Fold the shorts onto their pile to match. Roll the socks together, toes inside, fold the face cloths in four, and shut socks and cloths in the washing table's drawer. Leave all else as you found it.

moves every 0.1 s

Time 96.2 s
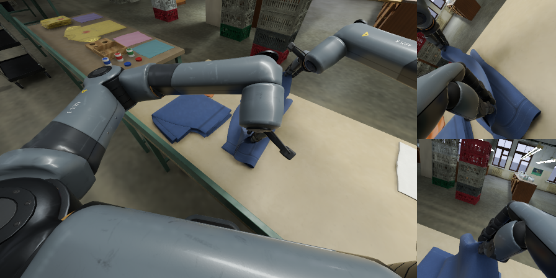C555 R593582399484588545564475573000t516536624i524552625m506552626r487548621e615537278 L542593315488599509427497432000t515461624i524452624m506448625r487452621e445553323 E510555

R522488483498501500500 L513492489499503498500
R522490483498501500500 L513492489499503498500
R522491482498501501500 L513493489498503498500
R522491481498501501500 L514495489498503499500
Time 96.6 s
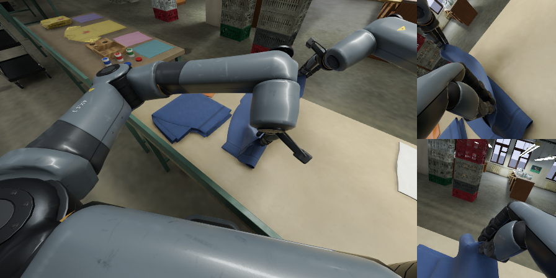C555 R603577391484589542565477572000t516536624i524552625m506552626r487548621e620534269 L548590311491599507424498435000t515461624i524452624m506448625r487452621e450552324 E510555

R523493481498500500500 L514496488498503499500
R524495481498500500500 L514497488498503498500e513503499
R523497481498501500500 L514498488498504498500e511506499
R523499481498502500500 L514499489498503498500
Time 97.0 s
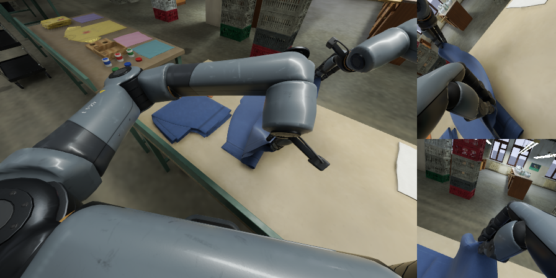C555 R614576383485590540566479572000t516536624i524552625m506552626r487548621e624533260 L555590305493600505420497439000t515461624i524452624m506448625r487452621e456554324 E510555

R523500480498502501500 L514500489499503498500
R524500480498502501500 L514501488499503499500
R524500480498502500500 L514501487499503499500
R523501480498502500500 L514502488499502498500
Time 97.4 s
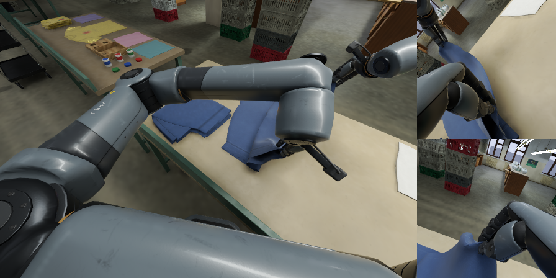C555 R623576375485591539568481570000t516536624i524552625m506552626r487548621e627531252 L560590301495600504418498442000t515461624i524452624m506448625r487452621e462554323 E510555

R523501481 L514502488499502498500
R523501481498502501500 L513503489499503499500
R522501481 L513503489499503499500
R521502481499501500500 L513504489499502499500
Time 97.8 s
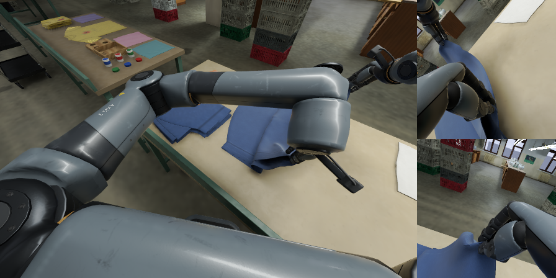C555 R634577366486592537570483569000t515536624i524552625m506552626r487548621e628530244 L567592295497600502416498446000t515461624i524452624m506448625r487452621e468554322 E510555

R521503481498502500500 L513504489499502498500
R520503482498502501500 L512505489499503498500e510508496
R520503483499502501500 L511506490499502499500
R519503484499501500500 L511506491499502499500
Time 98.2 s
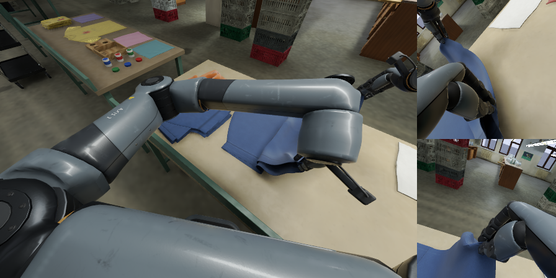C555 R643578358486592536573485567000t515536624i524552625m506552626r487548621e629529237 L573594291499600500414499449000t515461624i524452624m506448625r487452621e473557320 E510555

R518504484499501500500 L511506491499502499500
R516504486499501500500 L509505492499502499500
R509502492499501500500 L505503494
hold
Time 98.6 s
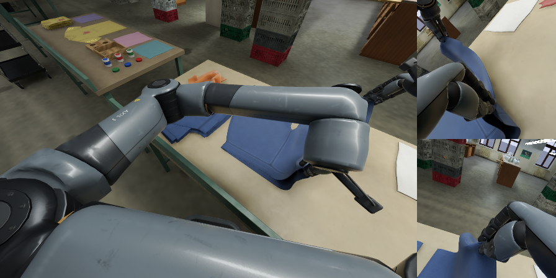C555 R648580353486593534573486567000t515536624i524552625m506552626r487548621e629529233 L576596288499600500413499451000t515461624i524452624m506448625r487452621e476558319 E510555

hold
hold
hold
hold
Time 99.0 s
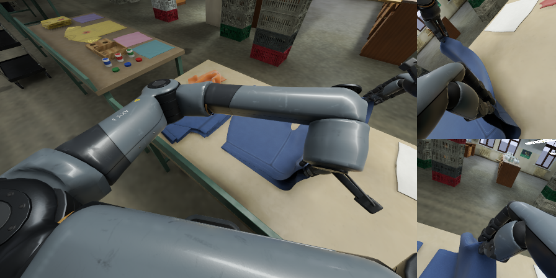C555 R648580353486593534573486567000t515536624i524552625m506552626r487548621e629529233 L576596288500600499413499451000t515461624i524452624m506448625r487452621e476558319 E510555

hold
R499499500
hold
hold
hold
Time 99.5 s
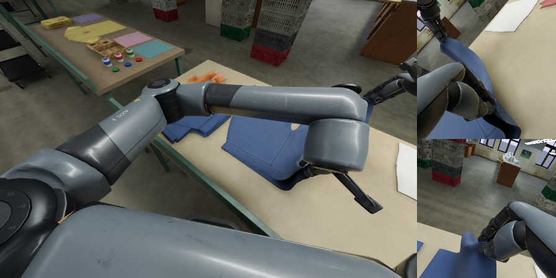C555 R648580353486593534573486567000t515536624i524552625m506552626r487548621e629529233 L576596288500600499413499451000t515461624i524452624m506448625r487452621e476558319 E510555

hold
B500500508
B500500523
R498499501 B500500541
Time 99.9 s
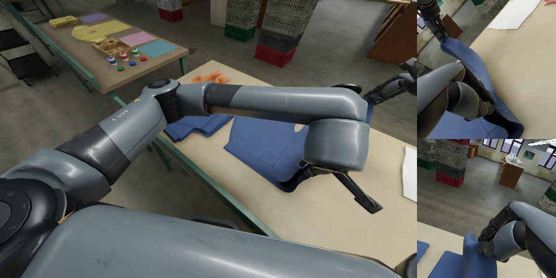C555 R648580353486593534573486566000t515536624i524552625m506552626r487548621e628529231 L576596288499600500413499451000t515461624i524452624m506448625r487452621e477558319 E510555

R497499503 L498500502 B500500555
B500500563
R498500501 L498499501 B500500564
B500500557
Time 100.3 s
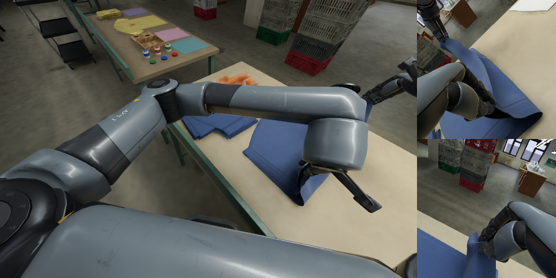C555 R648580354486593534573486567000t516536624i524552625m506552626r487548621e629529230 L576596288500600499413499451000t515461624i524452624m506448625r487452621e478558319 E510555

R500499499 B500500545
B500500529
R502499498 L501500499 B500500512
R503500497 L502500498
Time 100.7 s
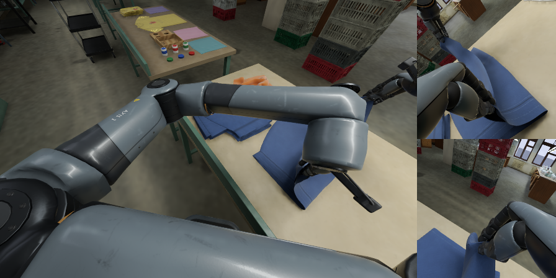C555 R648580354487593534573486566000t516536624i524552625m506552626r487548621e629529233 L576596288500600499413499451000t515461624i524452624m506448625r487452621e476558318 E510555

hold
L500500499
hold
hold
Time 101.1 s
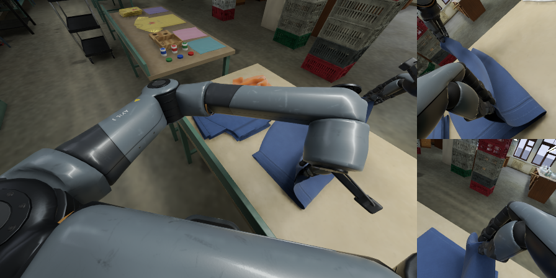C555 R648580353486593534573486567000t516536624i524552625m506552626r487548621e629529233 L576596288500600499413499451000t515461624i524452624m506448625r487452621e476558319 E510555

hold
hold
hold
hold
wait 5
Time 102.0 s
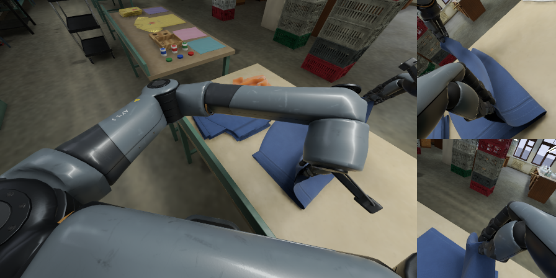C555 R648580353486593534573486566000t516536624i524552625m506552626r487548621e629529233 L576596288500600499413499451000t515461624i524452624m506448625r487452621e476558319 E510555

hold
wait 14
R497505503498500496500 L498502503498499498500
R495511507496501492500 L495504506495499497500
R493514510494501490500 L493506509494499496500
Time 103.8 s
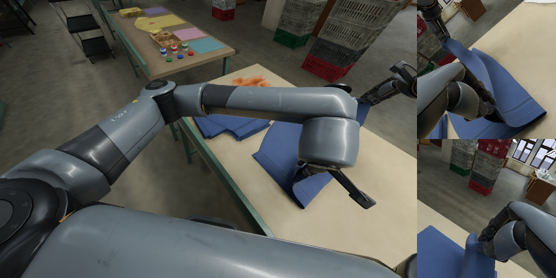C555 R647582355492595532573484566000t516536624i524552625m506552626r487548621e629529236 L575597289502600496414500450000t515461624i524452624m506448625r487452621e473560320 E510555

R492514510494501489500 L493506509493499496500
R492514510494502489500 L494506509493498496500
R492515511494502489500 L494507509493498495500
R491516512493502488500 L493507510492499495500
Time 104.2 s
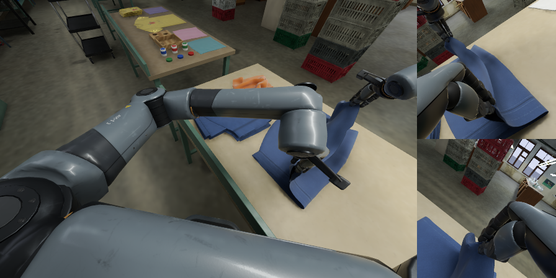C555 R645589359508597522572479566000t516536624i524552625m506552626r487548621e629532244 L573600293509599486415500448000t515461624i524452624m506448625r487452621e465565320 E510555

R490516513493502487500 L492507511492499495500
R489515514493501487500 L492508511492498495500
R489516514493501487500 L492509510492498495500
R489516514493502486500 L493508510492498495500
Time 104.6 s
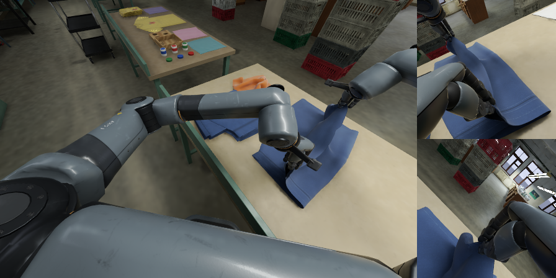C555 R641596364527596511569473567000t516537624i524552625m506552626r487548621e626536256 L570603297517595474416500446000t515461624i524452624m506448625r487452621e456572319 E510555

R489516515492502487500 L493508511491498495500
R489515516491500488500 L492509512490498494500
R488515515490499488500 L492509512490498494500
R488514516491500488500 L492509511490498495500e483518491
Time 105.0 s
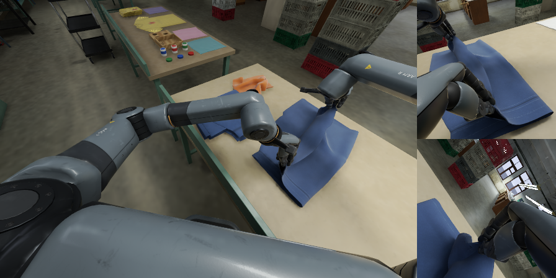C555 R637603371545590498564469571000t516537624i524552625m506552626r487548621e620540271 L567606301525589462418499443000t515461624i524452624m506448625r487452621e447579317 E510555

R488514516491500489500m500485492 L492508510490498495500e485518490
R488514516491499490500 L492508510490498495500
R488513516491499490500 L493508510491499495500
R488511515492500490500 L493509509491499496500
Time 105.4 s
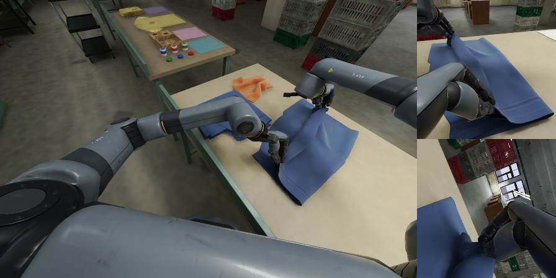C555 R633609377558580487559470575000t516537624i524552625m506552626r487548621e610545284 L564609305533580450419497442000t515461624i524452624m506448626r487452621e441586312 E510555

R489510515492500491500 L493508509492498496500
R490510514493499491500e472507523 L494507508492498496500
R490509512494499492500e471506521 L495507507493499497500
R494505508496500495500e482503512 L497504504496499498500
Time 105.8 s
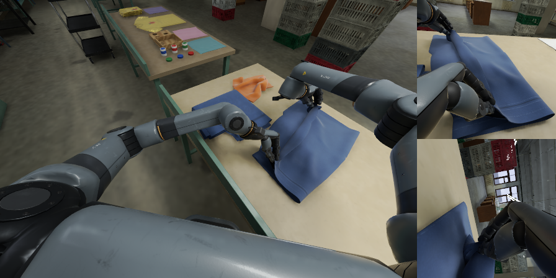C555 R628613383568570478555471579000t516537624i524552625m506552626r487548621e598549294 L562612309538572442420494441000t515461624i524452624m506448626r487452621e437590309 E510555

Re492501505
hold
hold
hold
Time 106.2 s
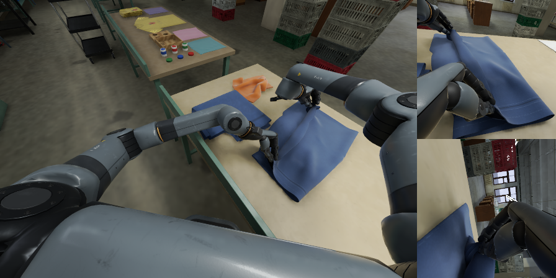C555 R628614384569569477555471579000t516537624i524552625m506552626r487548621e596550295 L562613309539571441420494440000t515461624i524452624m506448626r487452621e437591308 E510555

hold
hold
hold
hold
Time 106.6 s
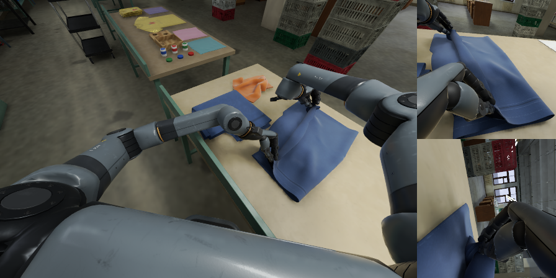C555 R628614384569569477555471579000t516537624i524552625m506552626r487548621e596550295 L562613309539571441420494440000t515461624i524452624m506448626r487452621e437591308 E510555

hold
hold
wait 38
R496501505498500498500 L497501504497500498500
R493502510495500496500 L494502509495500497500
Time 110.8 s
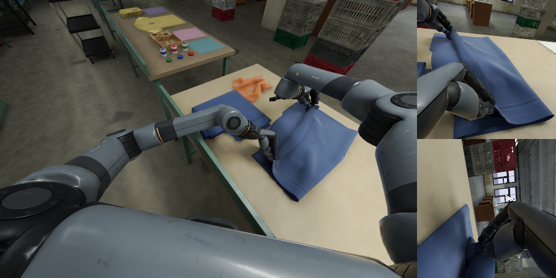C555 R627614385570567476554472579000t516537624i524552625m506552626r487548621e594550296 L561613310540569439420494440000t515461624i524452624m506448626r487452621e436592308 E510555

R491503512494501495500 L492503511494500496500
R491502512494501494500e464511515 L492503511494500496500
R491502512495501494500e457513514 L493503510494500496500
R492500511496501495500 L494501509495500497500
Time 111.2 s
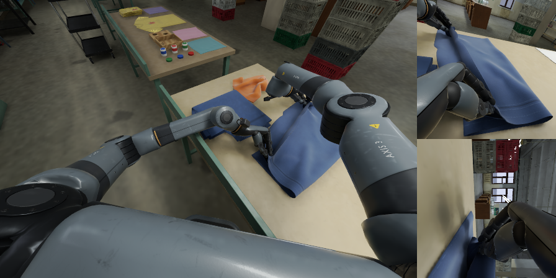C555 R624615390575559469554475581000t516537624i524552625m506552626r487548621e578556302 L558614315544561433420493441000t515461624i524452624m506448626r487452621e434595304 E510555

R494500506497500497500 L496501505497500498500
hold
hold
hold
hold
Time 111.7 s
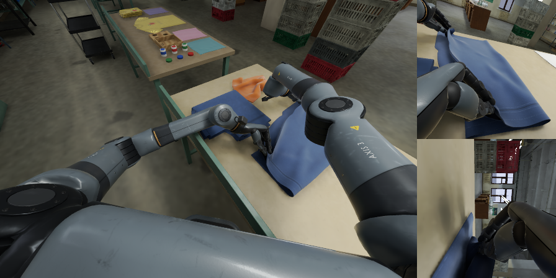C555 R622615391576557468553475581000t516537624i524552625m506553626r487548621e571559304 L558613317545560433419495441000t515461624i524452624m506448626r487452621e434596304 E510555

hold
R499500503
R498501504
R498501503
hold
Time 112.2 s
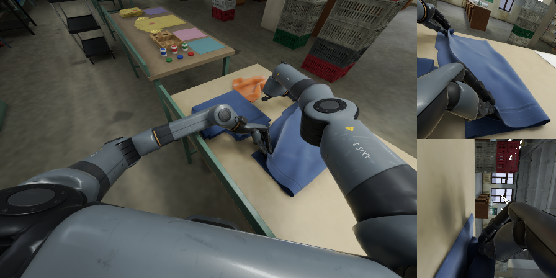C555 R622615392576557468553475581000t516537624i524552625m506553626r487548621e569560305 L558612316545560433419495441000t515461624i524452624m506448626r487452621e434596304 E510555

hold
R497499504 L497501502
R495499505t504526490i499491496m500496497r499510503 L495496504t505475490i499508497m500503498r499490503
R494499505500500501500t501490502i502521503m500524502r497533505 L495491507t502511502i502476505m500475503r497466505
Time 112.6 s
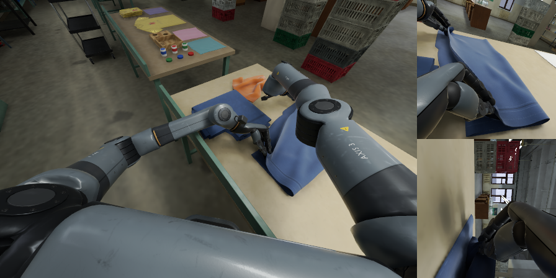C555 R622615392576557467553476581000t516537624i524552625m506553626r487549622e565561304 L557612317544559433420493441000t515461624i524452624m506447626r487451622e434596304 E510555

R495497504501499501500t501460500i504544501m500547499r495552501 L497487506501500501500t502544500i505449501m500457501r496454502
R497494502503499502500t502452499i505550498m500544499r496541498 L498488503502500503500t503552498i505451500m500454499r496458498
R498495499504500503500t501460496m500526497 L499490503503499503500i503468497m500472497
R496495498503500504500i501514496m500513497r499511497 L498491505504499503500t500517496i502483496m500485497r499487497
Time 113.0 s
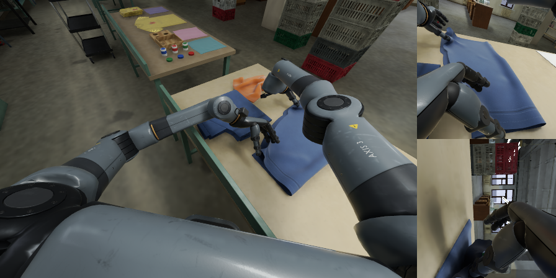C555 R620613393574560470553474581088t517496624i529602625m506599626r483599623e571557304 L556607319543562435420492440088t517506624i528403626m506401626r483401623e433592307 E510555

R493493500503499504500t499493498 L497491506504500503500r499494498
R492491500504499504500 L496490506504500503500m500497499
R492490499504499504500e513483498 L496491505504499504500i500499500r500498499
R492489499504499505500 L497491505504499504500
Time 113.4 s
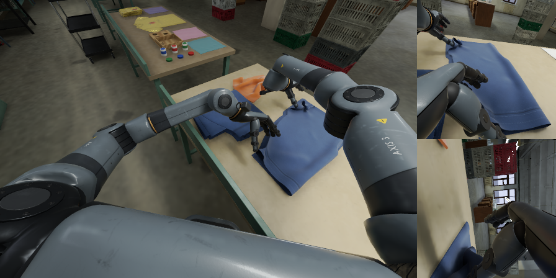C555 R617610393571566475553473580096t517489622i528601625m506605624r482605622e579550303 L554603321540568439421492439096t517511622i529395624m506395625r482395621e433587310 E510555

R491488499504499505500 L496491506504499503500
R491488499504499504500 L496491506505499503500
R491488498504499504500 L496491506505499504500
R492489497504499505500 L496492506504499504500
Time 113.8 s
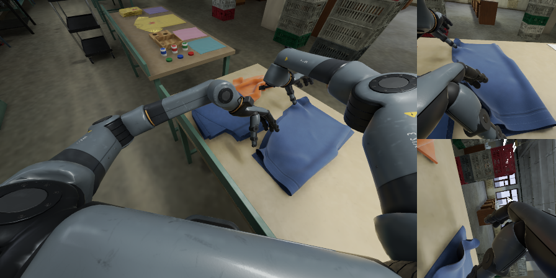C555 R612605393567572481554471579096t517489622i528600625m506605624r482605622e585544301 L553600324537574444423492437096t517511622i529396624m506395625r482395621e432582313 E510555

R494489497505499505500 L497492506504500504500
R495489497504499505500 L497491506505499504500
R495490496503499505500 L497491507505498504500
R495491495503500505500 L496492507504498504500
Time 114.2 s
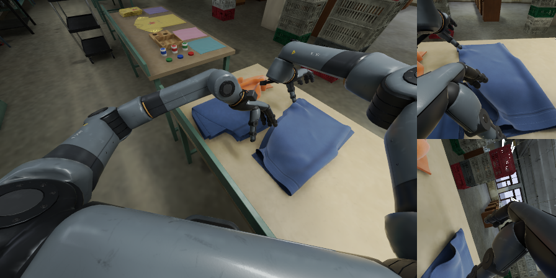C555 R610600392562578487554470579096t517489622i528600625m506605624r482605622e590538298 L551596327533580450424492435096t517511622i529396624m506395625r482395621e432576315 E510555

R496491495503500505500 L497491507504498504500
R497491494502500505500 L498491507505498505500
R498491494502501505500 L498492507505498505500
R498491494503501505500 L498492508505498504500
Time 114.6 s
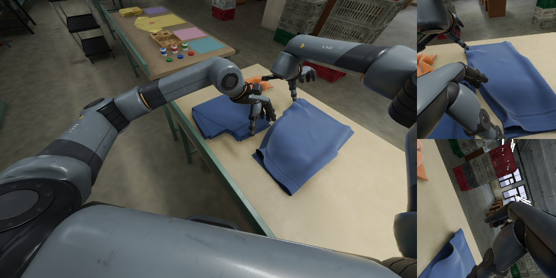C555 R608596389555583490557471577096t517489622i528600625m506605624r482605622e595535295 L550593331529585457427491432096t517511622i529396624m506395625r482395621e432570318 E510555

R497491493503500505500 L498491509504497504500
R498492492502500505500 L498491509504497504500
R499492492502500505500 L499492508505498504500
R500492492502501505500 L499493508505498504500
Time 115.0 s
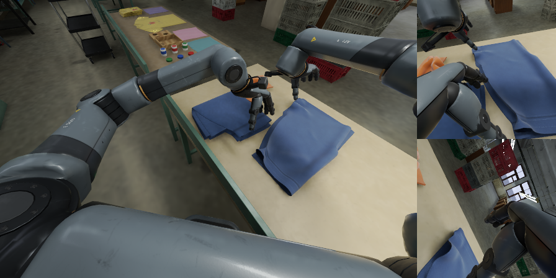C555 R607593386549587494559472576096t517489622i528600625m506605624r482605622e600531291 L549589335525590464430491429096t517511622i529396624m506395625r482395621e434565320 E510555

R500492491502501505500 L499493509504498504500
R500493491502500505500 L500492510504498504500
R501493491503500505500 L500492509504497504500
R501493490503500505500 L500493509504497504500
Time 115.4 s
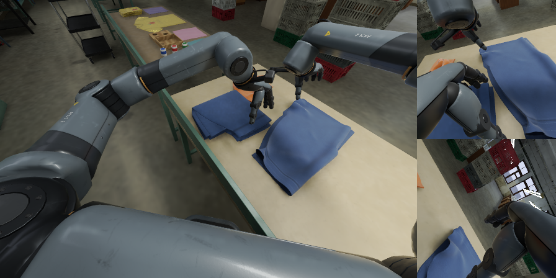C555 R607590383542591497561474575096t517489622i528600625m506605624r482605622e605529286 L548586339521593470433491426096t517511622i529396624m506395625r482395621e436560321 E510555

R501493490502500504500 L500494509505498504500
R502493490502501504500 L500494509504498504500
R502494490502501505500 L500494509504498504500
R502494490502500505500 L501494508504498503500
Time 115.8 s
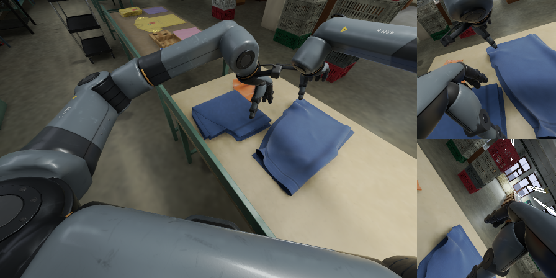C555 R607587378536593500563475573096t517489622i528600625m506605624r482605622e610527281 L548584344516596477436492423096t517511622i529396624m506395625r482395621e438555322 E510555

R503495489502500504500 L501494508504498503500
R503495489502500504500 L501495509504498503500
R503495490501500504500 L501495508503499503500
R503495491501500503500 L500496507503499503500
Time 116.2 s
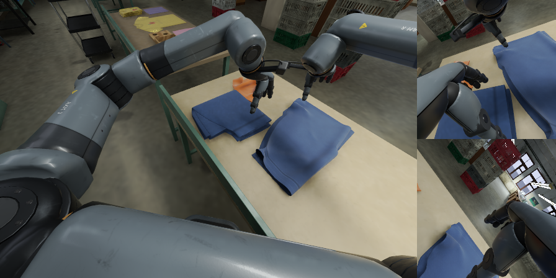C555 R608585374530595503565477573096t517489622i528600625m506605624r482605622e614526275 L549582348512598482438493421096t517511622i529396624m506395625r482395621e441552323 E510555

R502496491501500503500 L500496507503498503500
R501497494501501502500 L500498505
hold
R500500500500500500500
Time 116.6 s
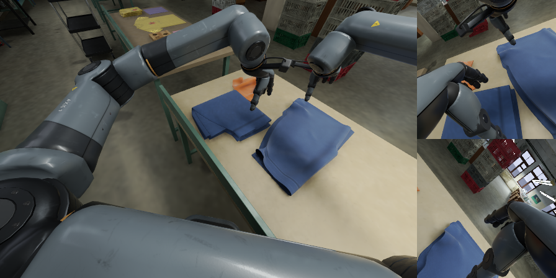C555 R609583371528596504566478572096t517489622i528600625m506605624r482605622e616525272 L549581350510598485440494420096t517511622i529396624m506395625r482395621e442550324 E510555

hold
R500500500
hold
hold
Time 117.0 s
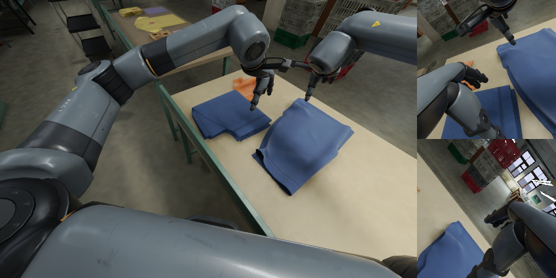C555 R609584371528596504566478572096t517489622i528600625m506605624r482605622e616525272 L549581350510598485440494420096t517511622i529396624m506395625r482395621e442550323 E510555

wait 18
B500500499
B500500490
B500500474
R502500499 L502499499 B500500455
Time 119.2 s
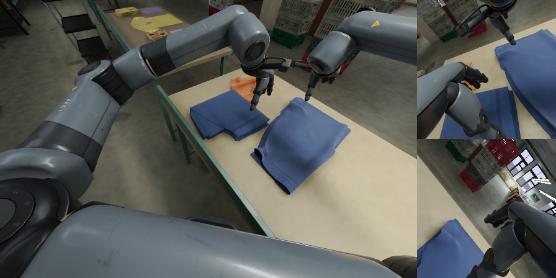C555 R609583371528596504566478572096t517489622i528600625m506605624r482605622e617525270 L549581350510598485440494420096t517511622i529396624m506395625r482395621e444550324 E510555

R504500498 B500500442
L503500498 B500500435
B500500435
B500500440
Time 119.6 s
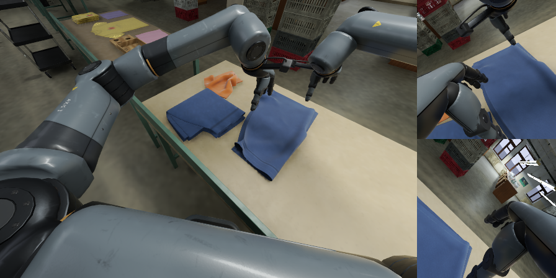C555 R609584371527596504566478572096t517489622i528600625m506605624r482605622e616525271 L549581349510598485440494420096t517511622i529396624m506395625r482395621e442550323 E510555

B500500451
B500500466
B500500483
R497500501 L497500501
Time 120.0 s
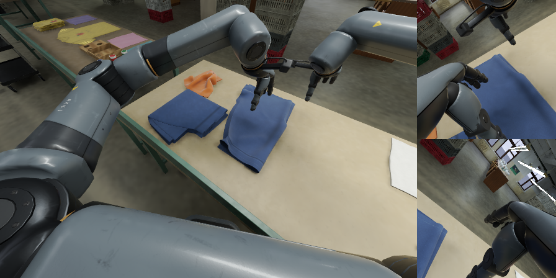C555 R609584371527596505566478572096t517489622i528600625m506605624r482605622e616525271 L549581350509598485440494420096t517511622i529396624m506395625r482395621e442550324 E510555

hold
hold
hold
hold
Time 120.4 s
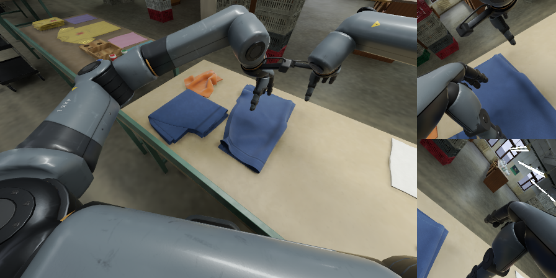C555 R609584371528596504566478572096t517489622i528600625m506605624r482605622e616525272 L549581350510598485440494420096t517511622i529396624m506395625r482395621e442550323 E510555

hold
hold
hold
hold
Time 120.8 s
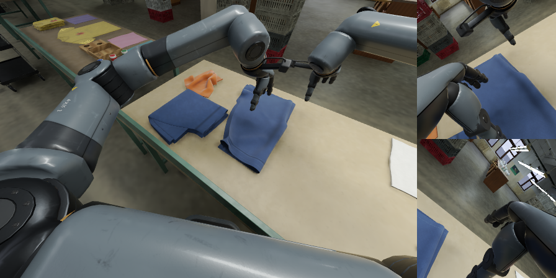C555 R609584371528596504566478572096t517489622i528600625m506605624r482605622e616525272 L549581350510598485440494420096t517511622i529396624m506395625r482395621e442550323 E510555

hold
hold
hold
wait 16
R493508496500499503500t500499500m500501500r500501499 L499509510501500500500t500501500i500499500m500499500r500499500
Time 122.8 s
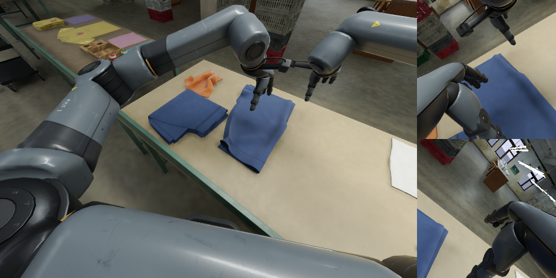C555 R608584371527596505566478572096t517489622i528600625m506605624r482605622e616525272 L549581350510598486440494420096t517511622i529396624m506395625r482395621e442550323 E510555

R485516493500498506500i501506498m500502500r500502499 L498518521t500502500i500498500m500498500r500498500
R481521492501497507500t500499500 L497523527502501500500
R479522492501496508500 L497525529
R478524490500496508500 L497527530502501499500
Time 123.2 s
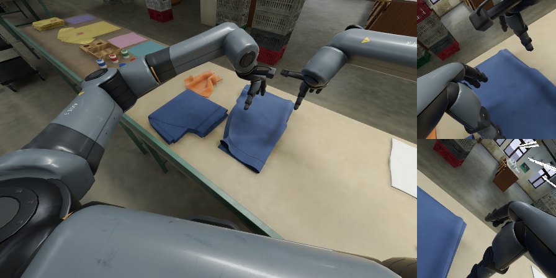C555 R601592368518598506564484575096t516487622i529604624m506607624r482607621e618527270 L548590361509599487439495421096t517513622i529394623m506393625r482393621e443554323 E510555

R477524489501496509500 L497527531503500499500
R477525489501496509500 L496527532503500499500
R477524490501496509500 L496527532503501499500
R478524491500496509500 L496527531503500500500
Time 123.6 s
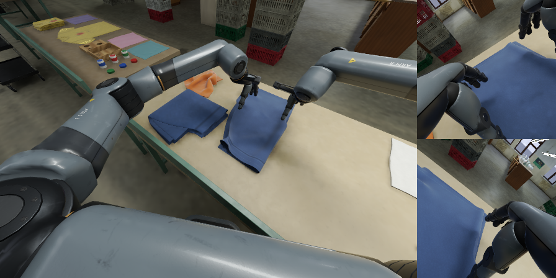C555 R589604363503600508561492579096t516487622i529605624m506607624r482607621e620531269 L546604377510599491438499421096t517513622i529394623m506393625r482393621e445560323 E510555

R479523491500497508500 L497526529503500500500
R481521491501497508500 L497523527
R483518492501497507500 L497520523502500499500
R490510495 L499511513
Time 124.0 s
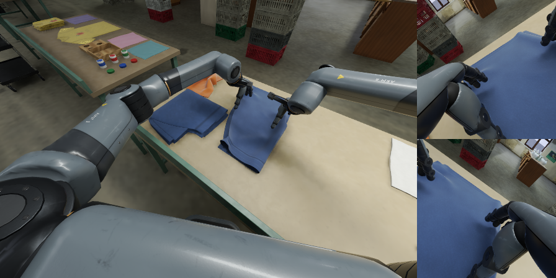C555 R581613360492599509558497582096t516487622i529605624m506607624r482607621e621535269 L545613387511599493438502421096t517513622i529394623m506393625r482393621e451564322 E510555

L500503504
L500499500501500500500
hold
hold
hold
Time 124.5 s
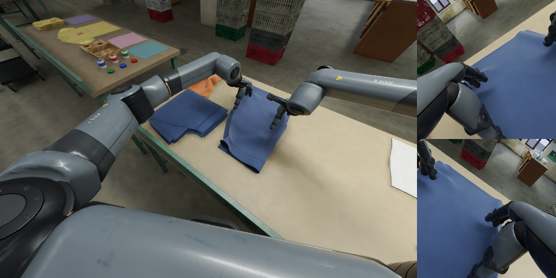C555 R580613360492599509558497582096t516487622i529605624m506607624r482607621e621535269 L545613388511599494438502421096t517513622i529394623m506393625r482393621e451564322 E510555

R501500499
hold
hold
hold
